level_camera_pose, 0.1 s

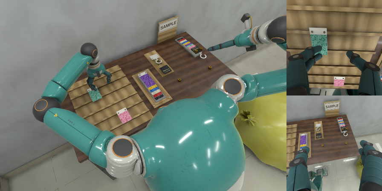R 341 480 584, -23 73 64, 93 -4 37, 126, tips 0 -75 146, 12 74 147, -12 74 147. L -252 733 575, 0 100 -1, 88 1 48, 63, tips 0 41 146, 12 -39 146, -12 -40 147. Base. Camera 811, -2 83 56, 100 3 0
R585620396477573564593496537126t500500500i500500500m500500500 L437683394500600499588501548063t500500500i500500500m500500500 B500500500

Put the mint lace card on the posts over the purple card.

L427685391499600499588501548063
